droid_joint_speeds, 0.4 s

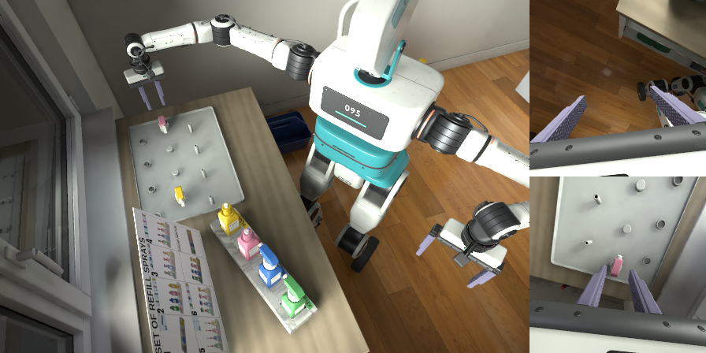R joints 106 89 -104 59 -90 92 85, 327 -714 184, 1 1 -100, 91 -42 0, 44. L joints 121 94 -102 126 -80 106 -146, 300 410 254, 0 0 -100, 0 -100 0, 128. Torso joints 345. Base. Camera 839 264 1168, -43 -36 -83, -63 78 -2

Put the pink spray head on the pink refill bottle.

[-0.39, -0.06, -0.22, -0.29, 0.35, -0.48, 0.08, 0.65, 0.00, 0.00, 0.00, 0.00, 0.00, 0.00, 0.00, 0.00, 0.000, 0.000, 0.000, 0.000]
